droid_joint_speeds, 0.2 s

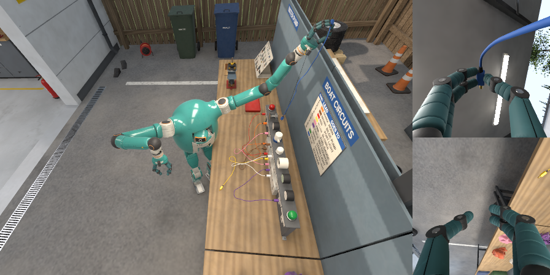R joints 125 109 -80 126 110 -100 -27, 341 -369 1155, 21 -9 -97, 33 94 -2, 28, tips 0 -23 145, 12 22 147, -12 22 147. L joints 106 91 -19 64 14 -13 15, 383 611 1774, 45 25 86, 52 71 -48, 8, tips 0 12 145, 12 -14 147, -12 -13 147. Torso joints 466. Base. Camera 994 -337 2197, -57 24 -78, 46 88 -7

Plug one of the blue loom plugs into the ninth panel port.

[0.00, 0.01, 0.00, 0.00, 0.00, 0.00, -0.01, 0.78, 0.000, 0.000, 0.000, 0.000, 0.000, 0.000, 0.000, 0.000, 0.000, 0.01, 0.00, -0.01, 0.00, 0.00, 0.00, -0.01, 1.00, 0.000, 0.000, 0.000, 0.000, 0.000, 0.000, 0.000, 0.000, 0.000, 0.000, 0.000, 0.000, 0.00]
